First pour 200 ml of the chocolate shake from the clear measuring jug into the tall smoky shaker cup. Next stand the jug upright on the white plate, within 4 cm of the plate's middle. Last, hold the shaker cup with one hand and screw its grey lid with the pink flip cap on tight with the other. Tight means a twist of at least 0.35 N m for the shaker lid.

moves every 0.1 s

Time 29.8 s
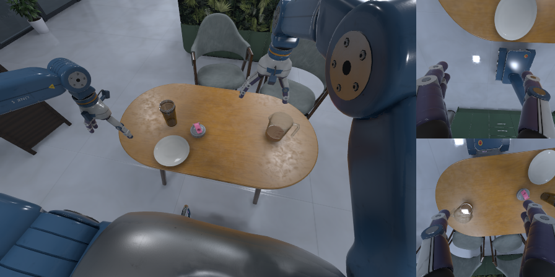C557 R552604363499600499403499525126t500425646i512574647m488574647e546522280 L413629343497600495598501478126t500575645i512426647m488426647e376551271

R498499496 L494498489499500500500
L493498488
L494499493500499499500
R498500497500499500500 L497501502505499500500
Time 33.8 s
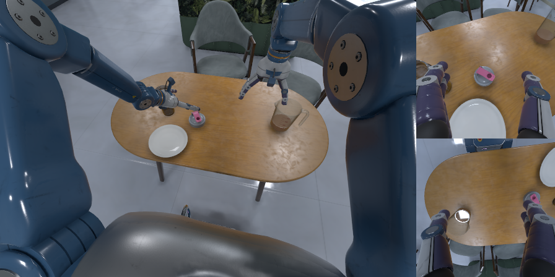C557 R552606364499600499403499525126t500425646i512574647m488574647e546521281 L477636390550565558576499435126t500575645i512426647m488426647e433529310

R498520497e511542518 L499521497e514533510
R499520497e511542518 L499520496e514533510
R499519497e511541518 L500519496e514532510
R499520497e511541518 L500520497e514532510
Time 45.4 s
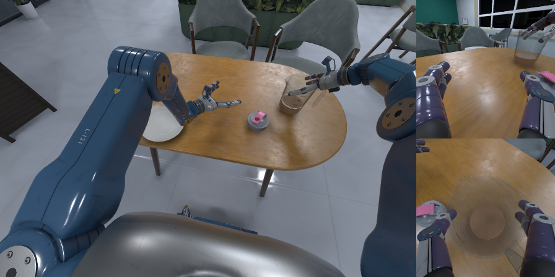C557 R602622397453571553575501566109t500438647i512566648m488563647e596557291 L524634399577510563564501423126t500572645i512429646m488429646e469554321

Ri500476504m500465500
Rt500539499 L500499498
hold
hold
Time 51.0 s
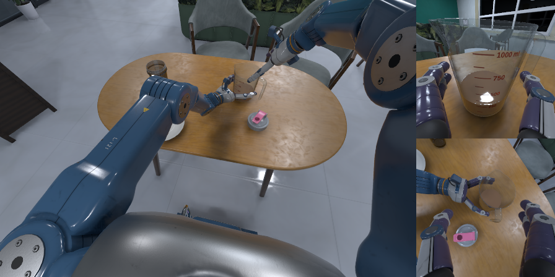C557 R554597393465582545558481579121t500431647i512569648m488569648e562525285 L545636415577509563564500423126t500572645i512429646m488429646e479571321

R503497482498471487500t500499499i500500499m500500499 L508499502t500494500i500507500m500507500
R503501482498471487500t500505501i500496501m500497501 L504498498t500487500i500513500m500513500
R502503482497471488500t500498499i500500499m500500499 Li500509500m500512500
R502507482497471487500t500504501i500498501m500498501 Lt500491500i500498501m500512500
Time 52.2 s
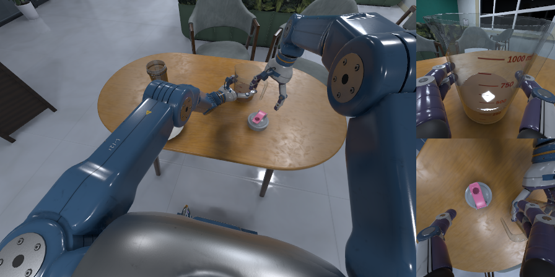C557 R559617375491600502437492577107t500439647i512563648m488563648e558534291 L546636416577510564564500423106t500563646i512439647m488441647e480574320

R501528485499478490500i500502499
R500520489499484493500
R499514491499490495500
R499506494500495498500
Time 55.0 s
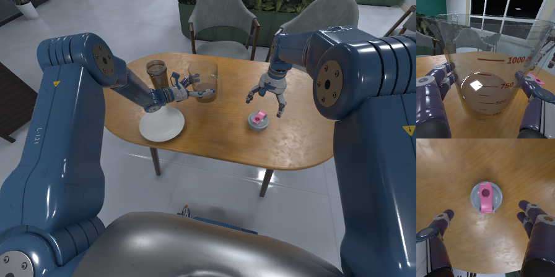C557 R559626372500600499422500563116t500433645i512566646m488566646e554536292 L495622399586508550551486415106t500563646i512439647m488441647e442549322

L442491481497505497500
L444491481497505497500
L447491482496504497500
L455491485494504496500
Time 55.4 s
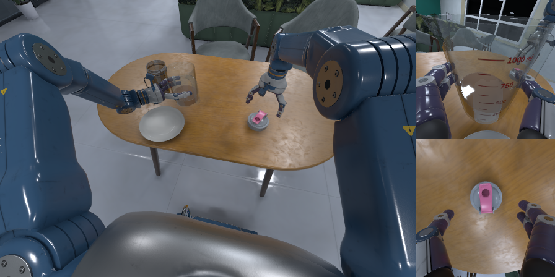C557 R559626372500600500422500563116t500433645i512566646m488566646e554536292 L475619392589506545545480413106t500563646i512439647m488441647e420548316

L467490489491503494500
L479490493488502492500
L489488497486500490500
L494487499485500489500
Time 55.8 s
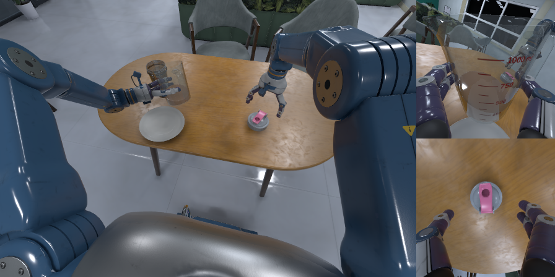C557 R559626372500600500422500563116t500433645i512566646m488566646e554536292 L467615391591502542539459417106t500563646i512438647m488441647e412549312

L496486500486500490500
L497487500488500492500
L497490500492499494500
L497493500495499496500
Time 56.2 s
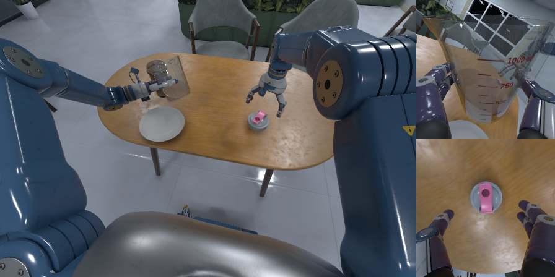C557 R559626372500600500422500563116t500433645i512566646m488566646e554536292 L467611392591498541533444424106t500562646i512438647m488441647e411549312

hold
hold
hold
hold
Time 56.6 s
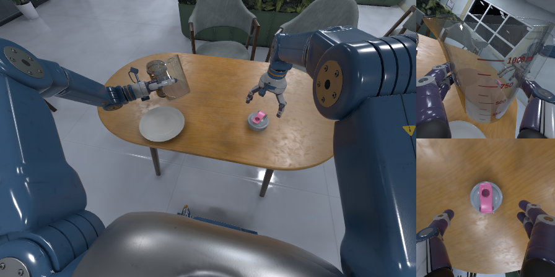C557 R559626372500600500422500563116t500433645i512566646m488566646e554536292 L467611392591498542533442425106t500562646i512438647m488441647e411549312

hold
L498497496
hold
hold
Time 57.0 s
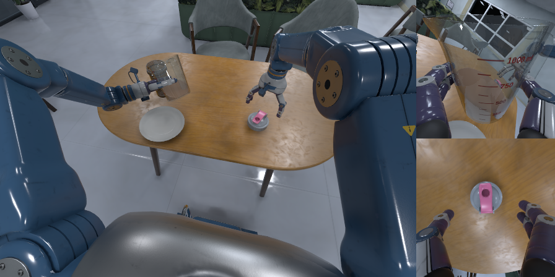C557 R559626372500600500422500563116t500433645i512566646m488566646e554536292 L467611391591498542533443425106t500562646i512438647m488441647e411548311

L498498498499500500500
Li500534500m500534500
L498498497
L496496497498499498500
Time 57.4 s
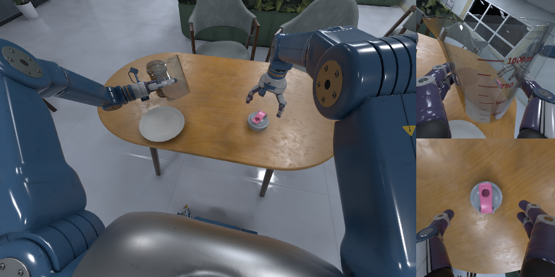C557 R559626372500600500422500563116t500433645i512566646m488566646e554536292 L466611391591498541532442425106t500562646i512438647m488441647e411549311

L494493497495499496500
L493489500491500494500
L492487503488500492500
L493485504487500491500
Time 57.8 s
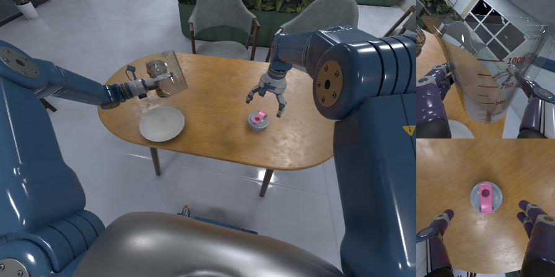C557 R559626372500600500422500563116t500433645i512566646m488566646e554536292 L464608392591495542527431433106t500562646i512438647m488441647e410548311

L494486504487499491500
L494487504488499492500
L494488504490499493500
L495489502492500494500
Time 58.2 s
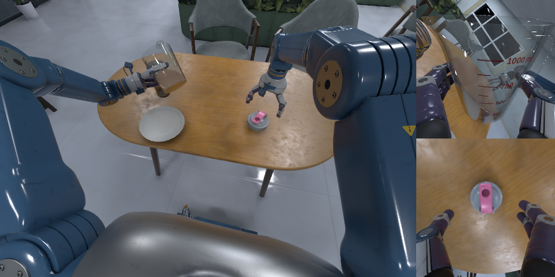C557 R559626372500600500422500563116t500433645i512566646m488566646e554536292 L462604395590492543519418445106t500562646i512438646m488441647e410548310

L496490500492500494500
L497492499494499496500
L498494499495499497500
L498495498496500498500
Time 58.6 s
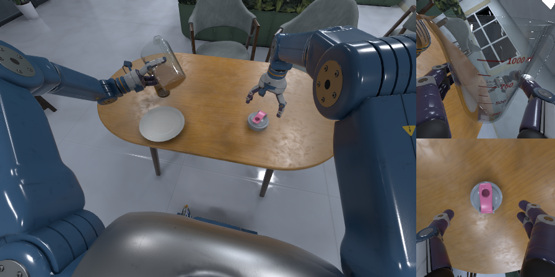C557 R559626372500600500422500563116t500433645i512566646m488566646e554536292 L462601396589490544513412454106t500562646i512438646m488441647e409547310

L498495498497500498500
L498495498498499498500
L498495498497499498500
L498495498497500498500
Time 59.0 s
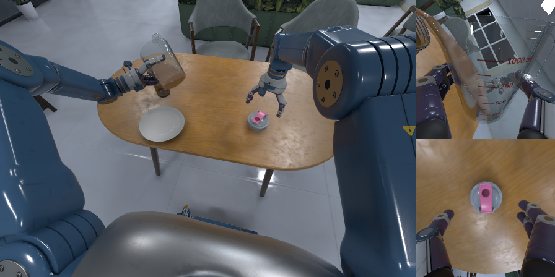C557 R559626372500600500422500563116t500433645i512566646m488566646e554536292 L462600396589489544510410457106t500562646i512438646m488440647e409547310

L497495498497500498500
L498495499
L498495499498499499500
L498495498497500498500
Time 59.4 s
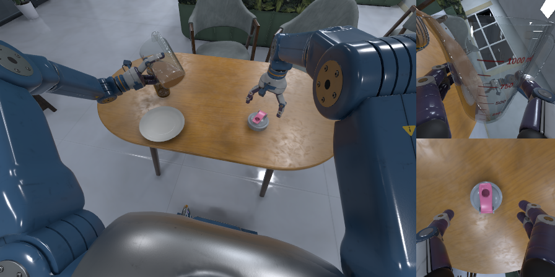C557 R559626372500600500422500563116t500433645i512566646m488566646e554536292 L461599397589488545508409460106t500562646i512438646m488440647e409547310

L497495498497500498500
L497496498497499498500
L498495499497499498500
L498495498497500498500
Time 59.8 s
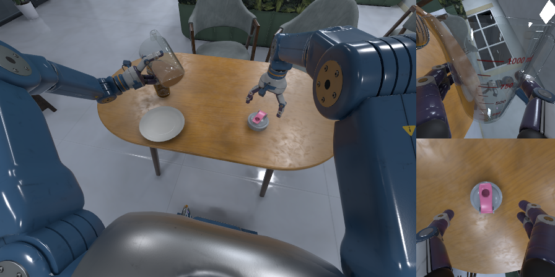C557 R559626372500600500422500563116t500433645i512566646m488566646e554536292 L461598397588487545505407464106t500562646i512438646m488441647e409547309

L498495498498500499500
L497496499498499499500
L497496499497499498500
L498495499497500498500
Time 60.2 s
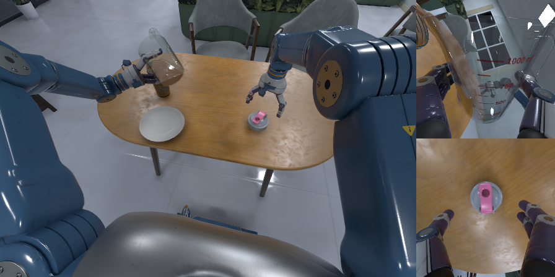C557 R559626372500600500422500563116t500433645i512566646m488566646e554536292 L461597398588487546502405468106t500562646i512438646m488441647e409546309

L498495498497500498500
L498495498497500498500
L497496499497499498500
L497496499498499499500
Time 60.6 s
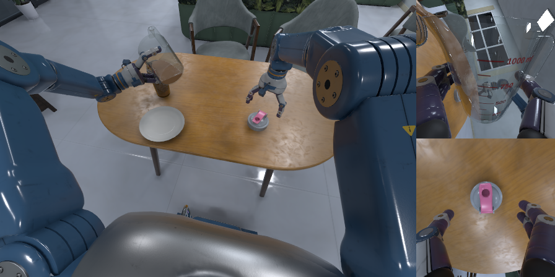C557 R559626372500600500422500563116t500433645i512566646m488566646e554536292 L460596398588486546500404471106t500562646i512438646m488441647e409546309

L497496499497499499500
L498496498497500498500
L498496498497500498500
L498496499498500498500
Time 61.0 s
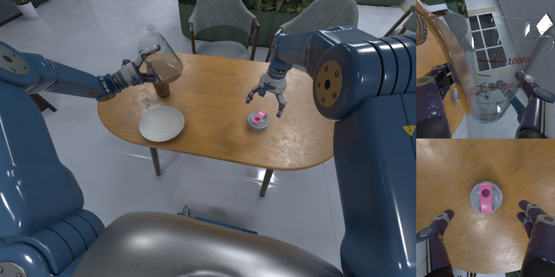C557 R559626372500600500422500563116t500433645i512566646m488566646e554536292 L460595398587485547497403475106t500562646i512438646m488441647e409546309

L497496499498499499500
L497496499497499499500
L497495499497500498500
L497495499497500498500
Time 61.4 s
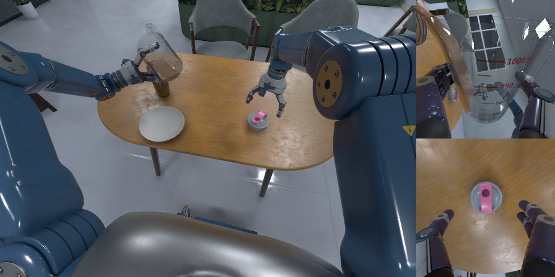C557 R559626372500600500422500563116t500433645i512566646m488566646e554536292 L460594399587485547494402479106t500562646i512438646m488441647e409546309

hold
L498498498
L499499496502499501500
L500502495505500504500
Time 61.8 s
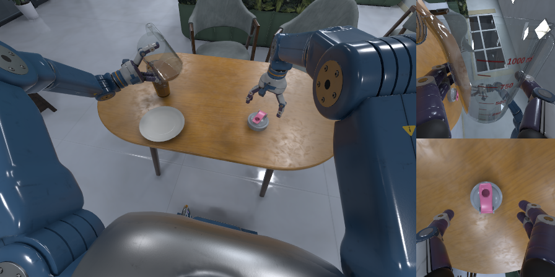C557 R559626372500600500422500563116t500433645i512566646m488566646e554536292 L460594399587485547494402479106t500562646i512438646m488441647e408546309

L501504494508500506500t500461499i500535500
L502507493511500508500
L502509492513499509500
L502511492514499510500
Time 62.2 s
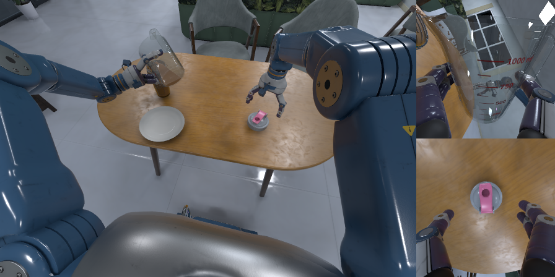C557 R559626372500600500422500563116t500433645i512566646m488566646e554536292 L461598397588487545506407463106t500562646i512438646m488441647e409546309

L502511493514500511500
L501511493513500510500
L501510494512500509500
L502509493512499509500
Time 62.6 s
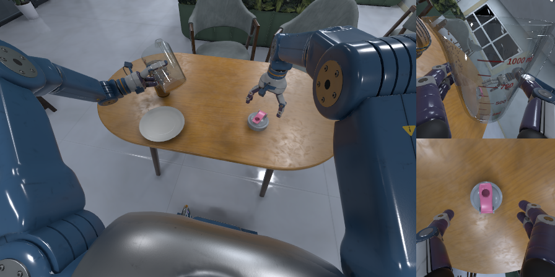C557 R559626372500600500422500563116t500433645i512566646m488566646e554536292 L462603395590491543518417446106t500562646i512438646m488441647e410548310

L503508492512500509500
L503508491511500508500
L502509491511500508500
L502509491512499509500
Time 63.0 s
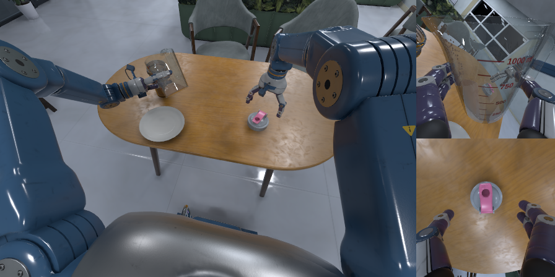C557 R559626372500600500422500563116t500433645i512566646m488566646e554536292 L464608393591495542527430433106t500562646i512438646m488441647e410548311

L502509492511499509500
L502506493509500507500
L501504494507500505500
L500502496504500503500
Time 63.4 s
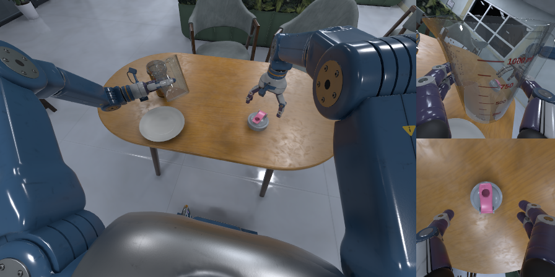C557 R559626372500600500422500563116t500433645i512566646m488566646e554536292 L466611391591498541532441426106t500562646i512438646m488441647e410548311

hold
hold
hold
hold
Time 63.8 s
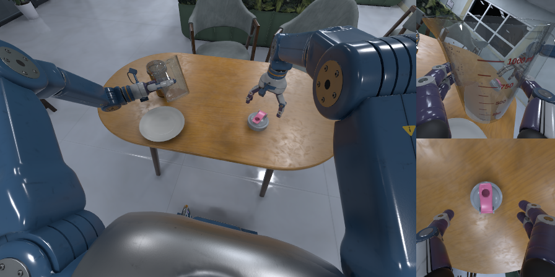C557 R559626372500600500422500563116t500433645i512566646m488566646e554536292 L466611391591498541533442425106t500562646i512438646m488441647e410549311

hold
hold
hold
L498499497501499501500
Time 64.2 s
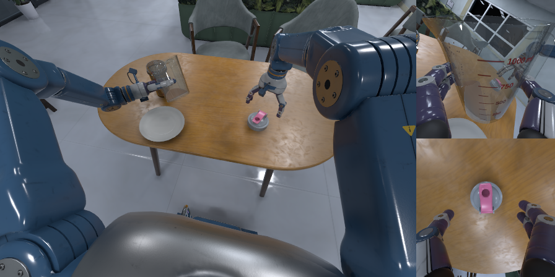C557 R559626372500600500422500563116t500433645i512566646m488566646e554536292 L466611391591498541533442425106t500562646i512438646m488441647e410549311

L499500497503499503500
L499502497507500505500
L499505496510500507500
L499507495513500509500
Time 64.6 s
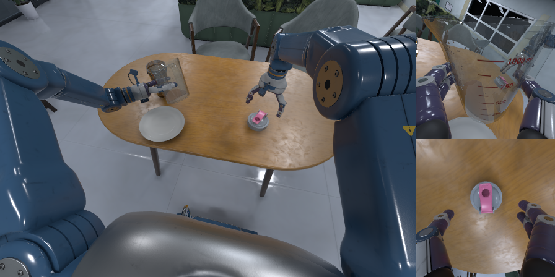C557 R559626372500600500422500563116t500433645i512566646m488566646e554536292 L466613390591501541537453420106t500562646i512438646m488441647e410549311

L498509493514500510500
L492509490514502510500
L484509485513504509500
L472508479512506507500
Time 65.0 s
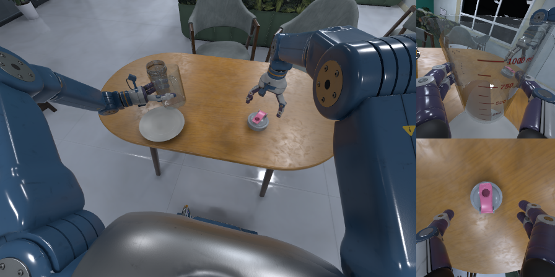C557 R559626372500600500422500563116t500433645i512566646m488566646e554536292 L462618386592504538538475411106t500563646i512438646m488441647e407550310

L463507474511508506500
L459507471510510506500
L462507471509510505500
L475508474508510505500
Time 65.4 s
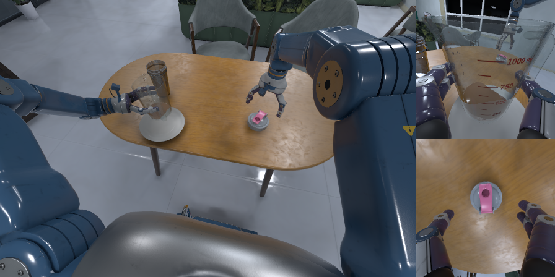C557 R559626372500600500422500563116t500433645i512566646m488566646e554536292 L448622375596507526527491404106t500563646i512439646m488441647e397555304

L490511478507510505500
L505514485506508504500
L513518490504505502500
L510518494502502501500
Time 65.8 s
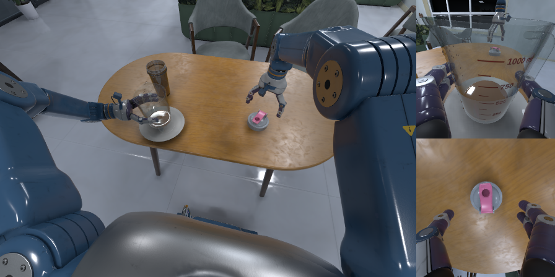C557 R559626372500600500422500563116t500433645i512566646m488566646e554536292 L449628371598509518518499402106t500563646i512439646m488441647e398558306

L505518496
L500513497
L499509497
L499504498
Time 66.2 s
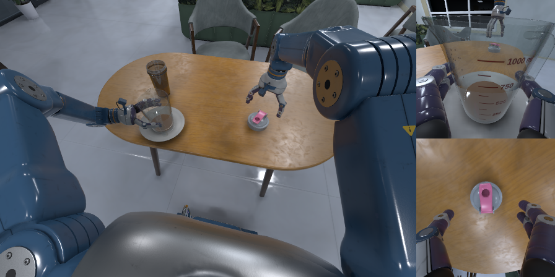C557 R559626372500600500422500563116t500433645i512566646m488566646e554536292 L451635370598509517517500401106t500563646i512439646m488441647e402562310

L499501498t500471501i500527501m500526501
Lt500490501i500509501m500509501
Lt500501500i500499500m500499500
Lt500503500i500497500m500497500
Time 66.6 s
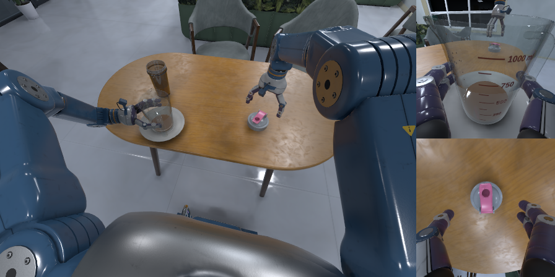C557 R559626372500600500422500563116t500433645i512566646m488566646e554536292 L451635370598509517517500402108t500564645i512438646m488440646e403563311

Lt500504500i500495500m500495500
Lt500508500i500490500m500489500
Li500492500m500491500
Lt500504500i500497500
